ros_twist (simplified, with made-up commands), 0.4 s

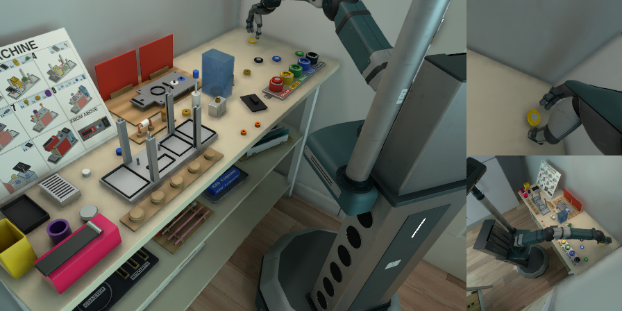R 830 75 889, 1 0 -100, 100 8 1, 51, tips 15 14 124, 24 79 125, 7 80 125. Base. Camera -496 670 1471, 69 -29 -66, -33 -94 7

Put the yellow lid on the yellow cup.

twist: {linear: {x: 0.016, y: -0.005, z: -0.014}, angular: {x: 0.00, y: 0.00, z: 0.00}}
gripper: {position: 0.051}
thumb: {thumb_x: 0.000, thumb_y: 0.000, thumb_z: 0.000}
index: {index_x: 0.000, index_y: 0.000, index_z: 0.000}
middle: {middle_x: 0.000, middle_y: 0.000, middle_z: 0.000}
cmd_vel: {linear: {x: 0.000, y: 0.000}, angular: {z: 0.000}}
